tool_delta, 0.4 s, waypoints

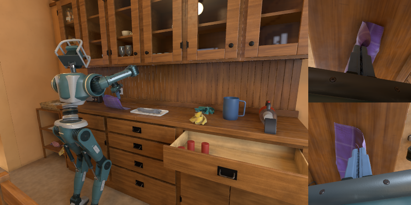R -359 269 1654, 18 94 27, -29 32 -90, 2. L -557 269 1792, 19 95 27, 54 -33 78, 2. Base. Camera 599, -1 20 98, 100 3 0

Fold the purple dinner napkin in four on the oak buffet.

R489539515486496500501 L500459515515500500501
